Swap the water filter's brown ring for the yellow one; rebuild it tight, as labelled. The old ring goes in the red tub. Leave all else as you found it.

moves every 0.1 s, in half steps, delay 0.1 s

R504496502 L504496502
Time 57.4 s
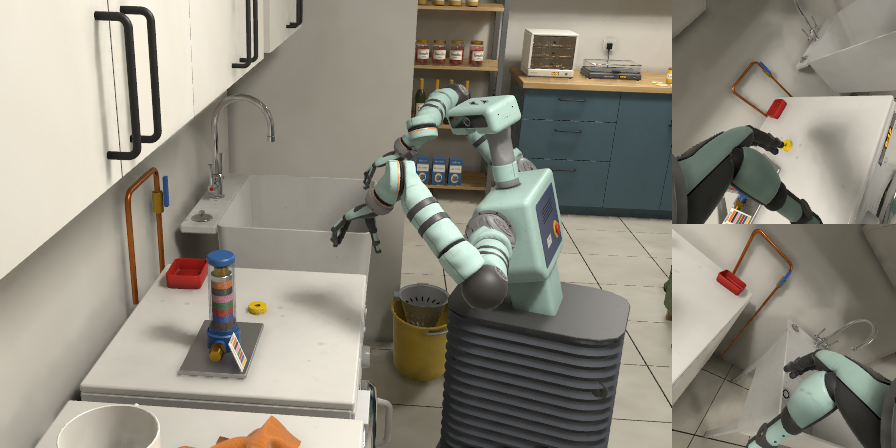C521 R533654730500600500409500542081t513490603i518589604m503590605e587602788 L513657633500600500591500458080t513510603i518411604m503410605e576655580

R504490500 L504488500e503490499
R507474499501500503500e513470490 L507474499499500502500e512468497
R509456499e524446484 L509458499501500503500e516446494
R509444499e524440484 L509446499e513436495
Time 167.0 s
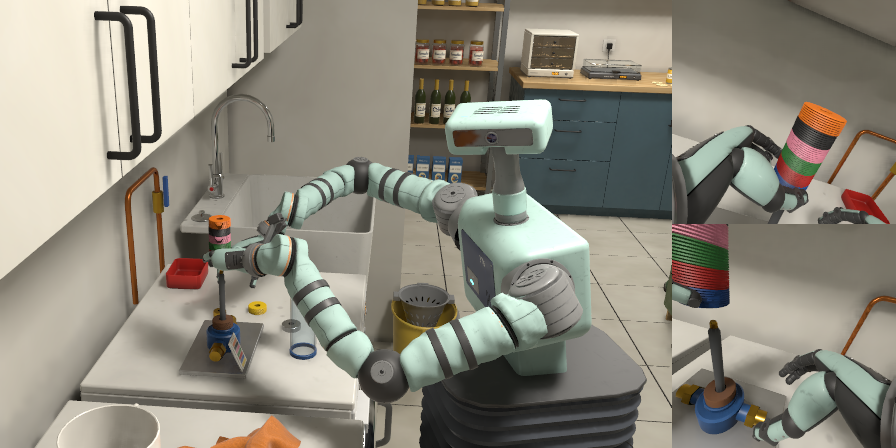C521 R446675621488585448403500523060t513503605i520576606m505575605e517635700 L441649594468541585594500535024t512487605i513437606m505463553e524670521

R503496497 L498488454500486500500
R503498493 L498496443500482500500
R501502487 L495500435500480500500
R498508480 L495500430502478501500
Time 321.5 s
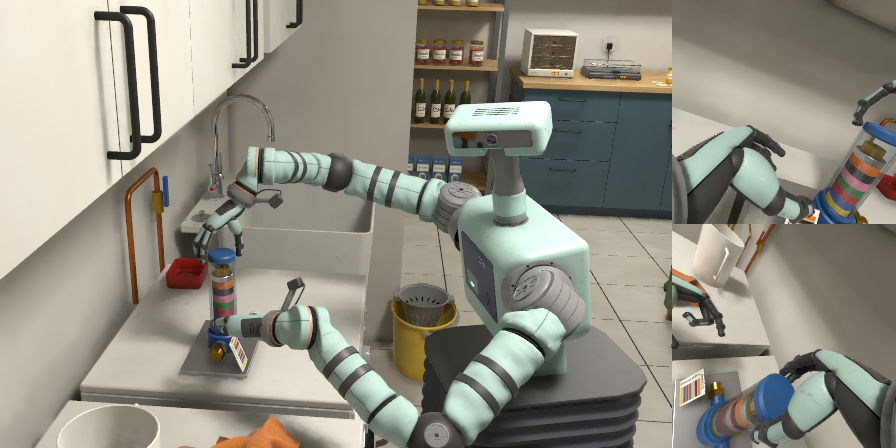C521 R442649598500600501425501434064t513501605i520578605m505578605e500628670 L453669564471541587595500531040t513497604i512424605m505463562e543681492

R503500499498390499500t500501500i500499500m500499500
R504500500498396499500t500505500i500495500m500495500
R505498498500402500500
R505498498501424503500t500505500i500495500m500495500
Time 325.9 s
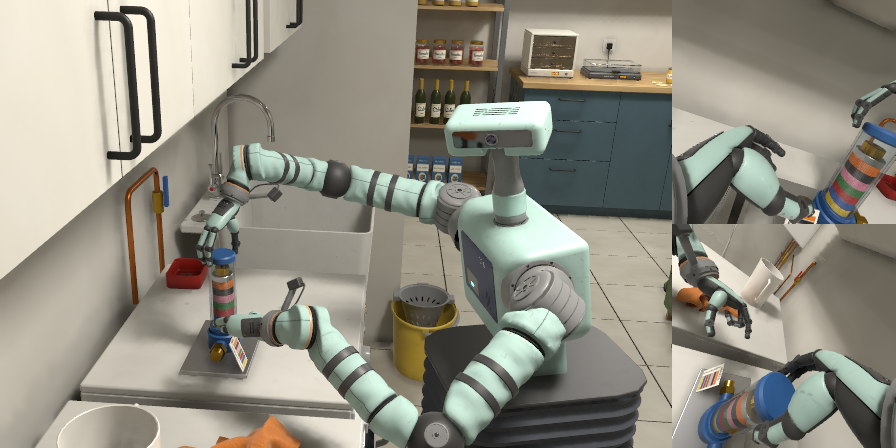C521 R442650598500600501454501411064t513501604i520578605m506577605e499630668 L453669564471541587595500531040t513497604i512424605m505463562e543681492

R503500497500396500500t500506500i500494500m500495500
R503498499500402500500t500506500i500494500m500495500
R505498498500436500500t500506500i500494500m500495500
R507498499502480501500t499500500i500499500m500495500
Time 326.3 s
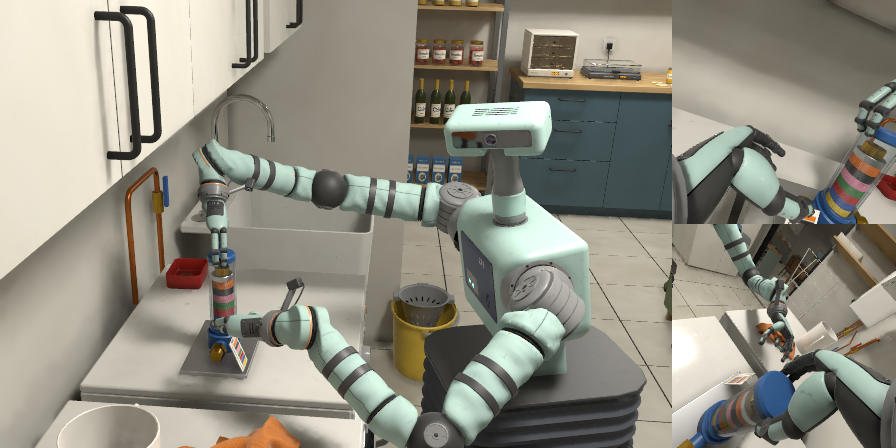C521 R441650598501600499519499402054t514505604i520572605m506572605e497629650 L453669564471541587595500531040t513497604i512424605m505463562e542681492

R506496502502534501500t499501500m500495500
R503496503502582501500t499503500i500499500m500499500
R502498505501604503500t502511500i499495500m500497499
R503496503499608502500t503518499i499491500m499494499
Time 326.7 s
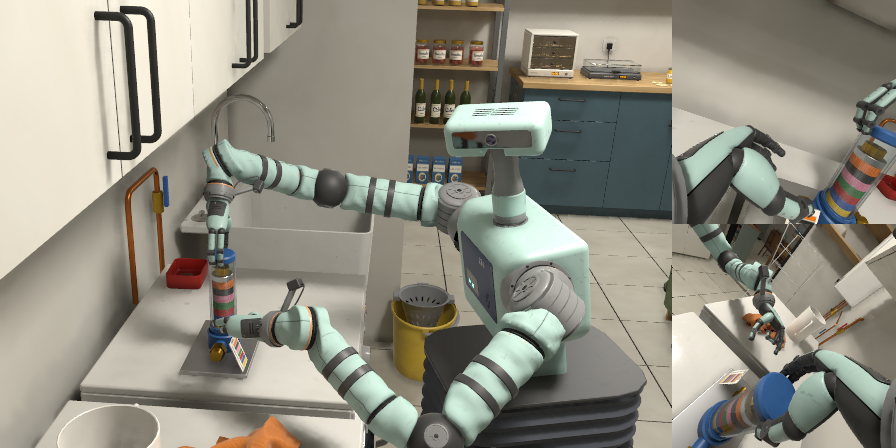C521 R441650598500600501471501404053t512505604i520571605m506571605e498631664 L453669564471541587595500531040t513497604i512424605m505463562e543682492

R504496502497608501500t503520498i499490499m499491498
R503496499499608502500
R503498499500608500500i499489499m500490498
R503496499500610500500t503519498
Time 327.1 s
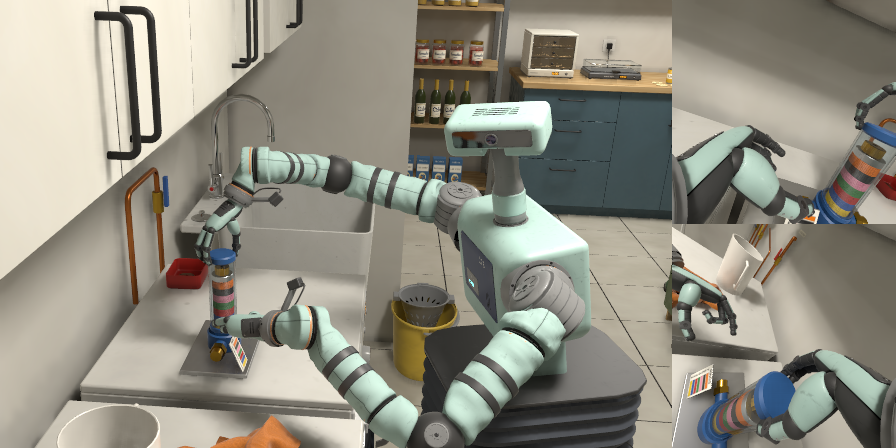C521 R442650598501600501416501446051t512507604i520571605m505570605e501626671 L453669564471541587595500531040t513497604i512424605m505463562e543681492

R503496499499610502500
R503498499499608502500
R503498499502608501500
R502498501502610501500
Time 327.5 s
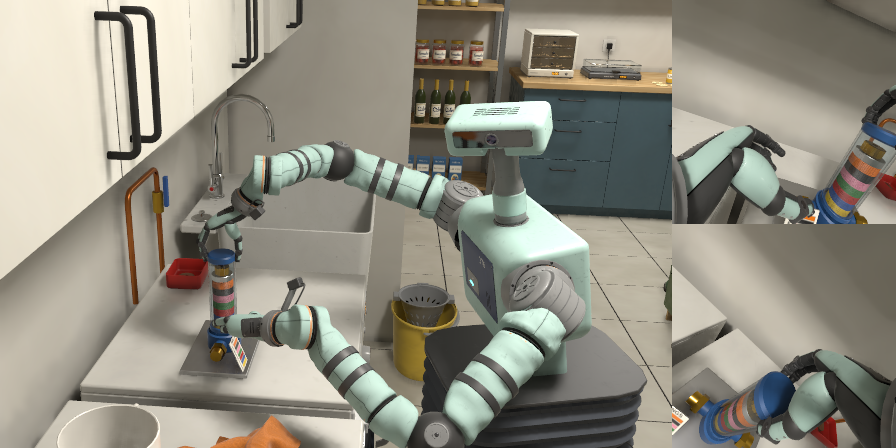C521 R442650598502600499403502525051t512507604i520570605m505570605e501615661 L453669564471541587595500531040t513497604i512424605m505463562e542681492

R502498501502610501500
R504498502504606502500t504516499i499491500m500492499
R502498501503574503500t501507500i500496500m500497500
R502496501t499500500i500501500m500501500
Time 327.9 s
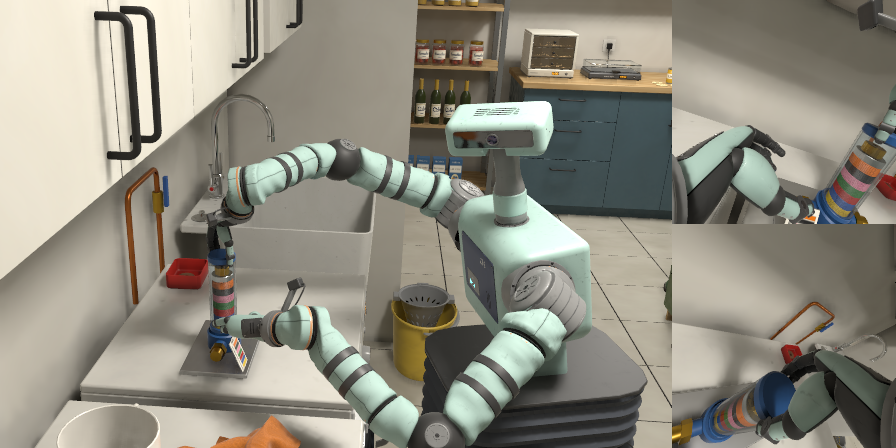C521 R442650598501600500448501586051t512507604i520571605m505570605e503608638 L453669563471540587595500531040t513497604i512424605m505463562e542681492

R501498503500472500500t500499500i500501500m500501500
R501498503500422500500t501498500i500501500m500501500
R501496503499398502500t501498500i500502500m500502500
R501494503499392502500t500495500i500505500m500504500
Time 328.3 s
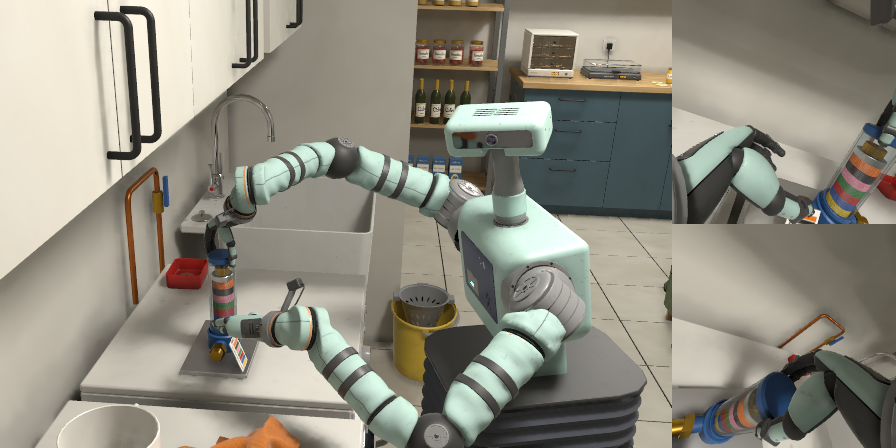C521 R442651598501600500424501565056t512504604i520573605m505573605e502608643 L453669563471540587595500531040t513497604i512424605m505463562e543681492

R502494501499392502500t500496500m500505500
R502496501500392500500t500498500
R502498501500392500500t501500500
R502498501498392499500
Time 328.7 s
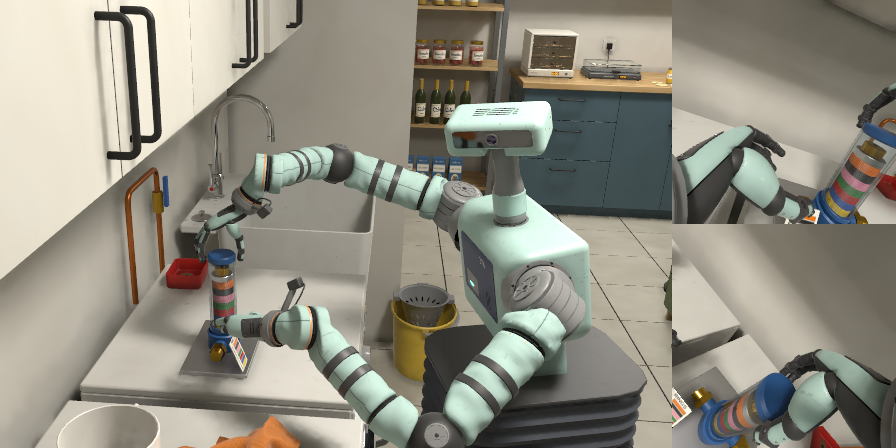C521 R442650598500600501401501488064t512501604i520577605m505577605e501617664 L453669564471540587595500531040t513497604i512424605m505463562e543681492

R502498501498390499500
R501498503500390500500t500503500i500498500m500498500
R502500501500392500500t500506500i500495500m500495500
R503500499498394499500t500506500i500495500
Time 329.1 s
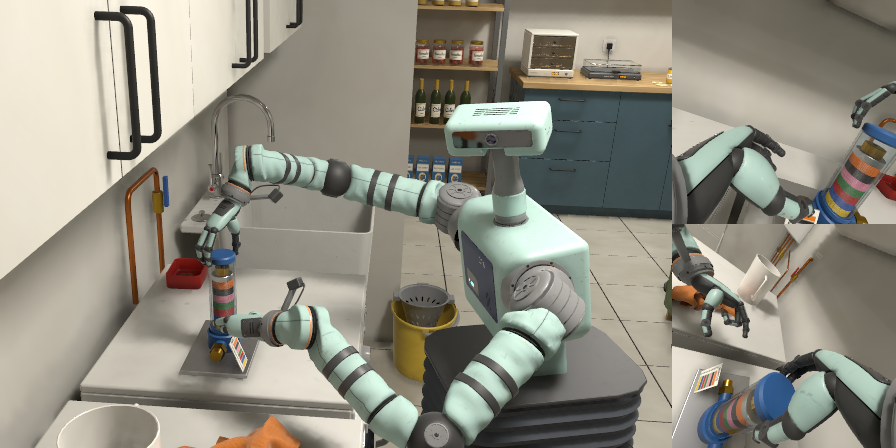C521 R442650598500600501451501413059t513503604i520575605m505576605e499630669 L453669564471541587595500531040t513497604i512424605m505463562e543681492

R503500497498430499500t500506500i500495500m500495500
R503498497t500501500i500495500m500495500
Ri500495500m500495500
Rt500502500i500499500m500499500
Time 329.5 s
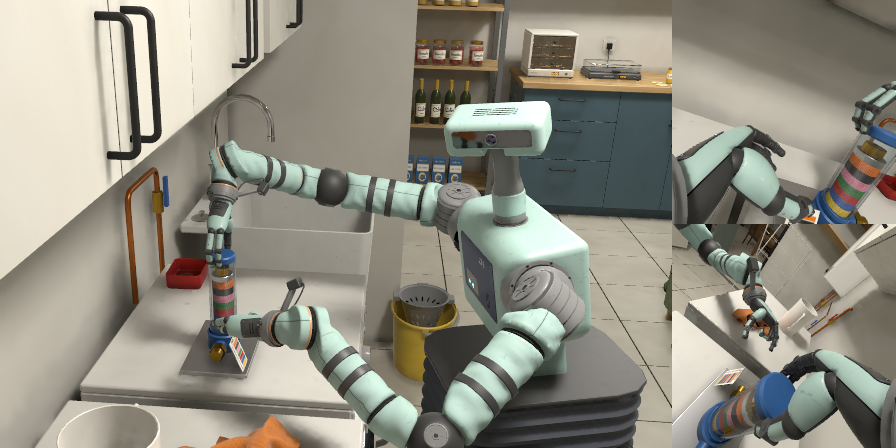C521 R442650598500600500480500402054t513504604i520571605m505571605e498632663 L453669564471541587595500531040t513497604i512424605m505463562e543681492

Rt500510500i500497500m500497500
Rt500518499i499494500m500494499
R504496502502504501500t500520499i499492500m500493499
R502496501502538501500t500517499
R502496501500580500500t501515499i500493500m500494499
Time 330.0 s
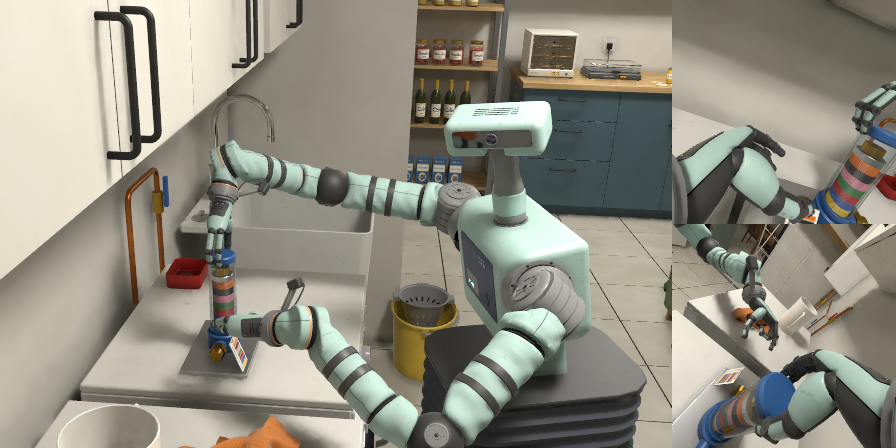C521 R442650598500600501474501403051t513506605i520571605m505570605e498631666 L453669564471541587595500531040t513497604i512424605m505463562e543681492

R502496501500600500500t501514499
R502496501499604502500t501513499
R502496501499608502500i499494499
R502498501498608499500t502512499m500495499
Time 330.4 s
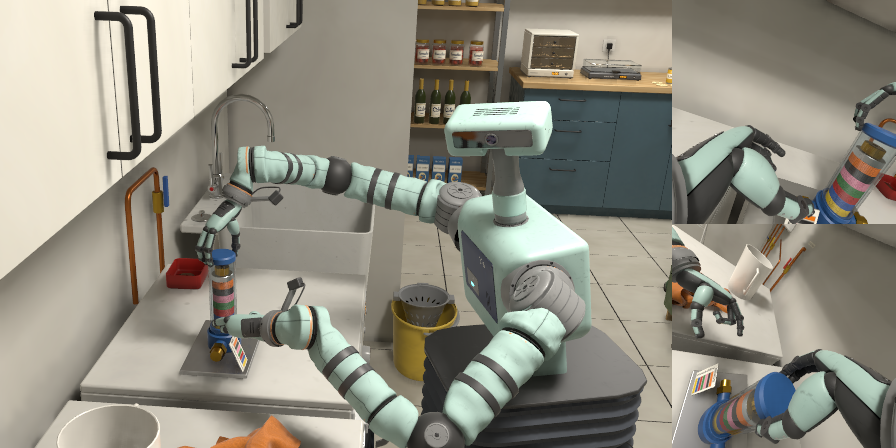C521 R442650598500600501415501447052t513506605i521571606m505571605e501623670 L453669564471541587595500531040t513497604i512424605m505463562e543681492

R503498499498608499500
R502496501500608500500
R502496501500608500500i499495500
R502498501500608500500
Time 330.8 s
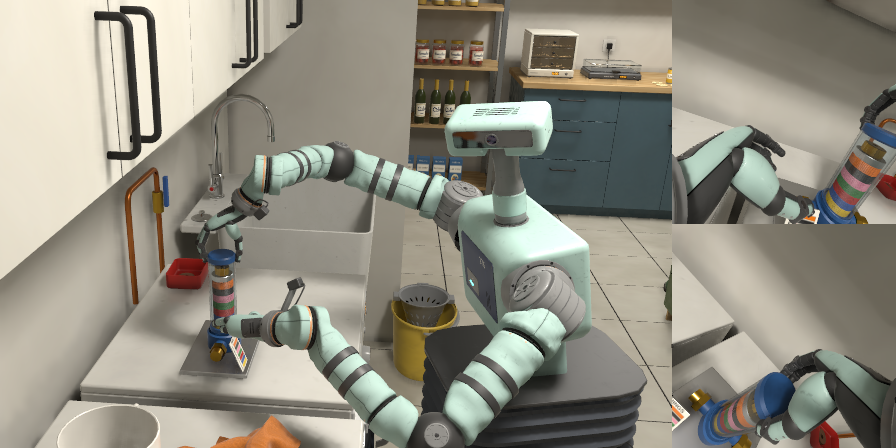C521 R442651598501600500403501526052t513506604i520570605m505570605e501612656 L453669564471541587595500531040t513497604i512424605m505463562e542681492

R504498502500608500500
R504498502500606500500t501511500i500496500m500497500
R504498502500572500500t501504500i500498500m500499500
R504496502500528500500t500499500i500501500m500501500
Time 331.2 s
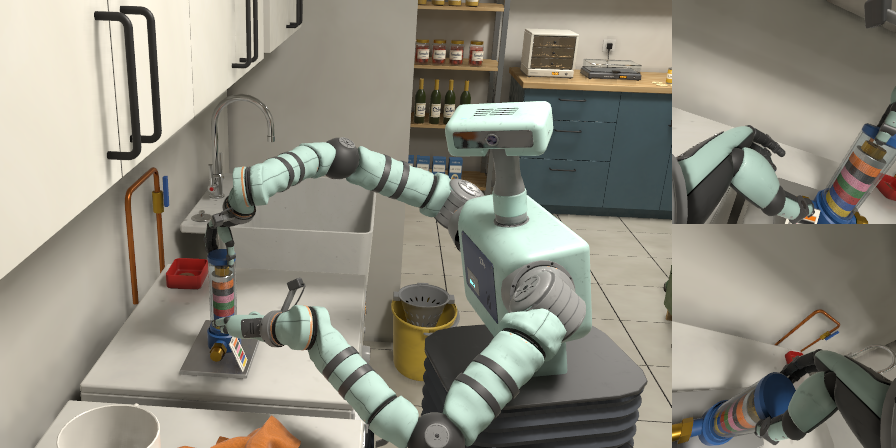C521 R442650598500600500449500586052t512506604i520570605m505571605e503608634 L453669563471540587595500531040t513497604i512424605m505463562e542682492

R503498503500472500500i500501500
R502498501500422500500t501498500i500502500m500501500
R504498502498396499500t500498500i500502500m500502500
R504496502498390499500t500496500i500505500m500505500
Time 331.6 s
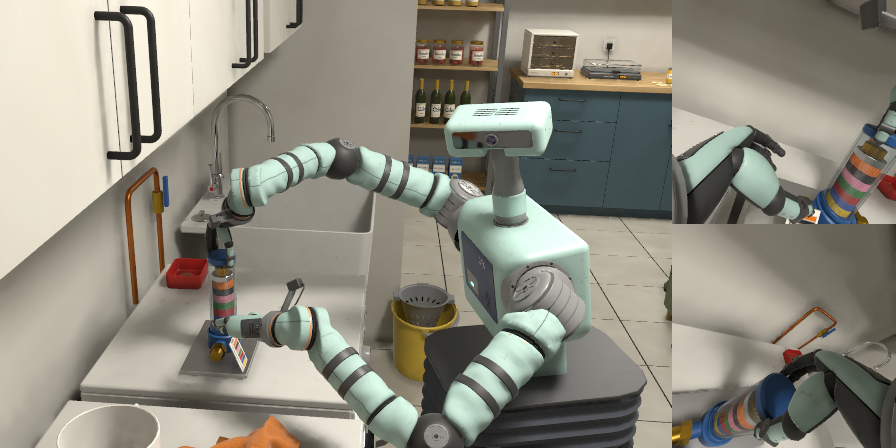C521 R442651598500600500424500565056t513503604i520572605m505572605e502609649 L453669563471540587595500531040t513497604i512424605m505463562e543681492

R502496501498390499500t500497500i500505500m500505500
R500496500498392499500t500499500
R502496501500390500500e500554567
R502498501500390500500
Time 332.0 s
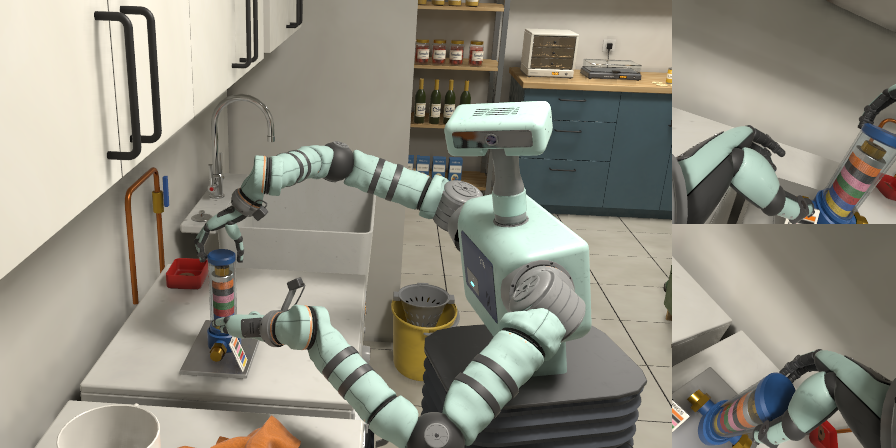C521 R442650598501600501401501488064t513501604i520577605m505577605e501620667 L453669564471540587595500531040t513497604i512424605m505463562e543681492

R502498501498392499500
R502498501498392499500t500503500i500498500m500498500
R503498499498390499500t500506500i500494500m500495500
R503500499498394499500t500506500m500495500
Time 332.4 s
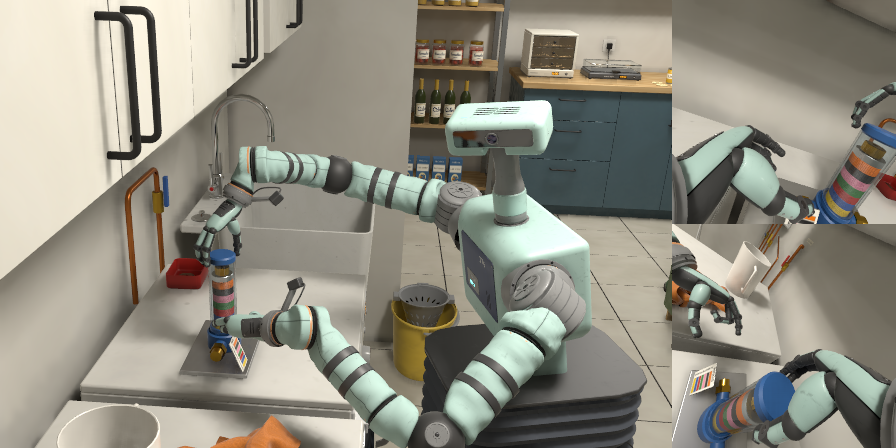C521 R442650598500600501442501419062t513502604i520576605m505576605e499629669 L453669564471541587595500531040t513497604i512424605m505463562e543681492

R503500499498430499500t500506500i500494500m500495500
R503498497500478500500t500501500i500494500m500495500
R503496499502534501500i500499500m500495500
R504496502502582501500t500501500m500498500
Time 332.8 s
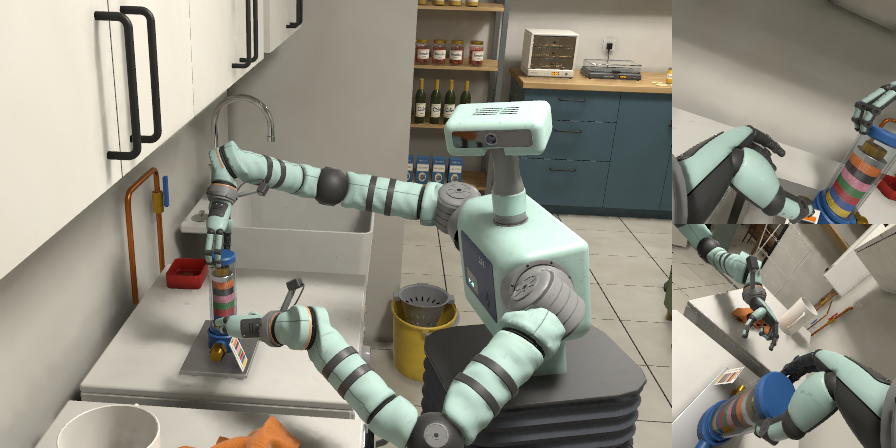C521 R442651598500600500479500402054t513505604i520571605m505571605e498631663 L453669564471541587595500531040t513497604i512424605m505463562e543681492

R503496503499604502500t501507500i499498500
R504496502497606501500t502511500i499495500m500497499
R502496501498606499500t502513500i499493500m500495499
R502496501500606500500m500494499
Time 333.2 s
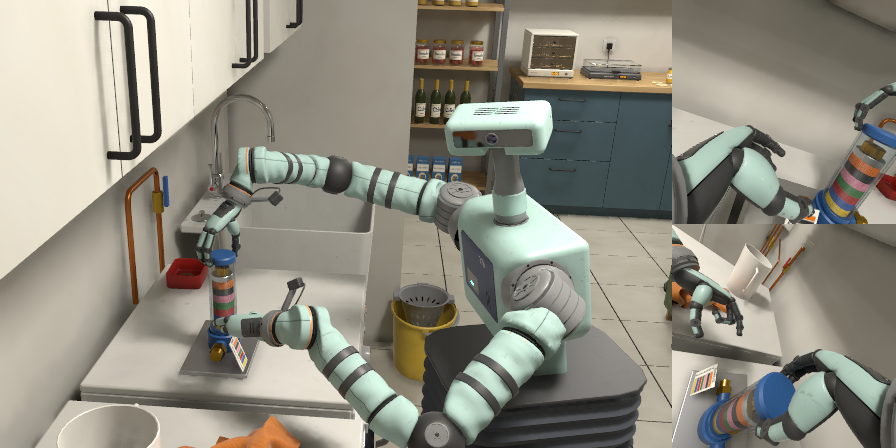C521 R442651598501600500421501439053t512506604i520571605m505571605e501625671 L453669564471541587595500531040t513497604i512424605m505463562e543681492

R503498499502608501500
R503498499500608500500
R503498499500608500500
R504498502502608501500
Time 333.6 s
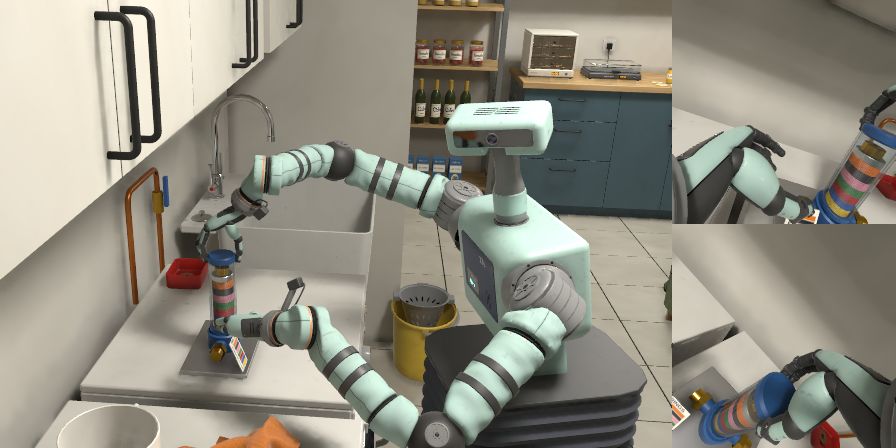C521 R442651598501600499403501525052t512506604i520570605m505570605e501612656 L453669564471541587595500531040t513497604i512424605m505463562e543681492

R504498502502608501500
R504498502503606499500t502511500i500495500m500496500
R504498500502574501500t501505500i500498500m500498500
R503496499t499500500i500501500m500501500
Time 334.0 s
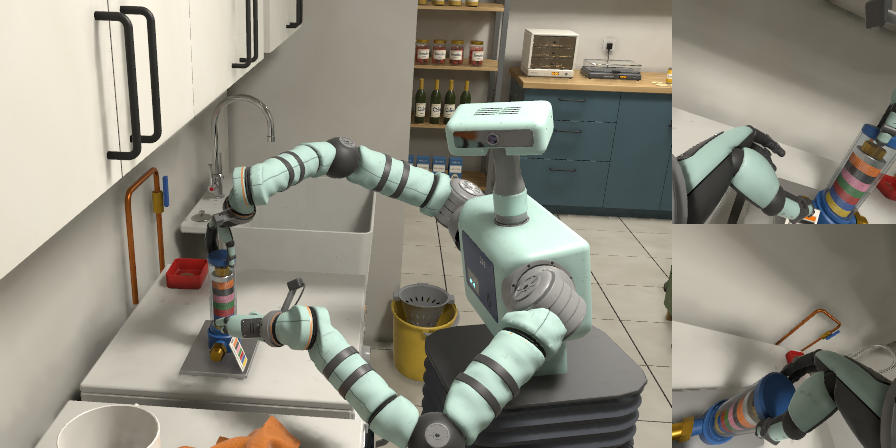C521 R442651598501600500449501586052t512506604i520570605m505570605e504607634 L453669563471540587595500531040t513497604i512424605m505463562e543681492

R501498503500472500500t501499500i500501500m500501500
R501498503501420498500t501498500i500502500m500501500
R504498502500396500500t501498500i500502500m500502500
R504496502498392499500t500495500i500505500m500505500
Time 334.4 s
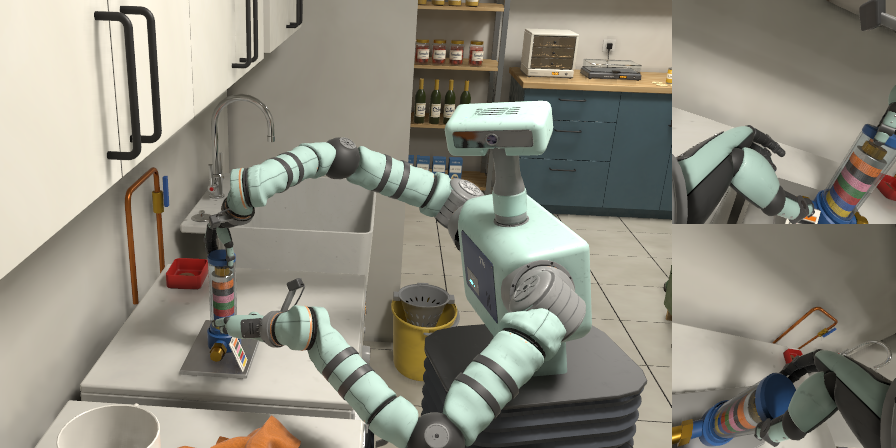C521 R441651598501600500424500565056t512504604i520572605m505572605e502609649 L453669563471540587595500531040t513497604i512424605m505463562e543681492

R502496501498390499500t500497500
R502496501500390500500t500499500
R502496501500390500500
R502498501498390499500t501501500
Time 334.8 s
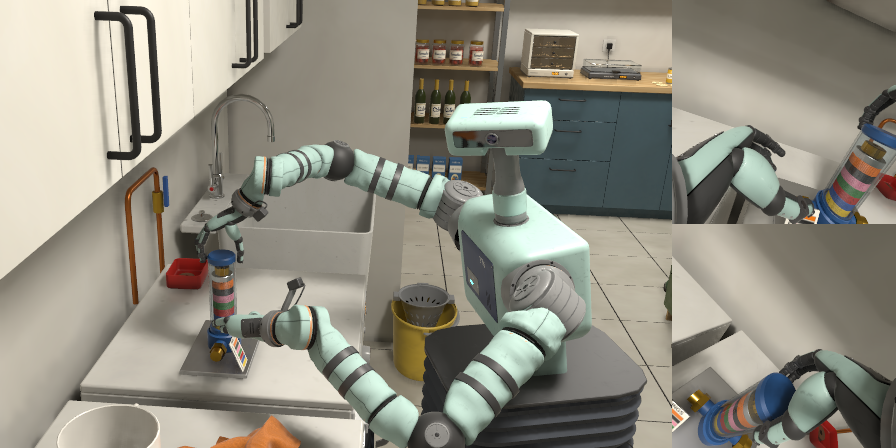C521 R442651598500600501401500488063t512501604i520577605m505577605e501619667 L453669564471541587595500531040t513497604i512424605m505463562e543681492

R502498501498390499500
R500498500498392499500t501502500i500499500m500498500
R501498498498392499500t500506500i500496500m500495500
R503500499500394500500
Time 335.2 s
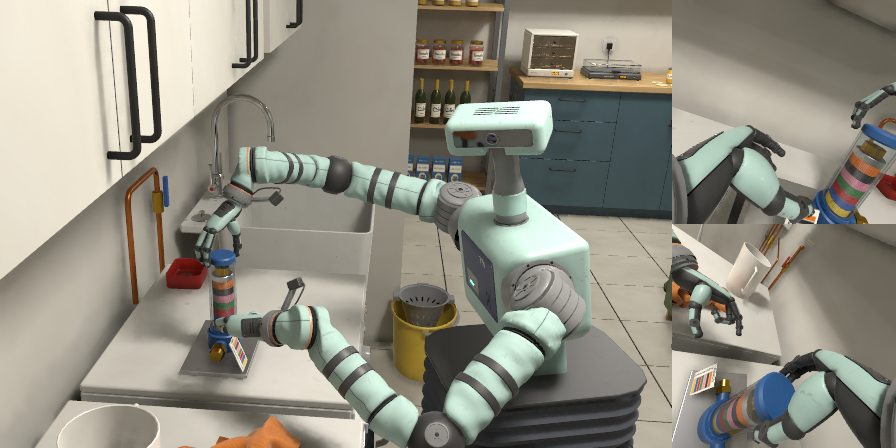C521 R442650598500600501434501425062t513502604i520577605m505577605e500628670 L453669564471541587595500531040t513497604i512424605m505463562e543681492

R504500500500430500500t500505500i500496500m500495500
R505498498500478500500t499500500i500495500m500495500
R503496499500534500500m500495500
R502496501500582500500i500499500m500501500
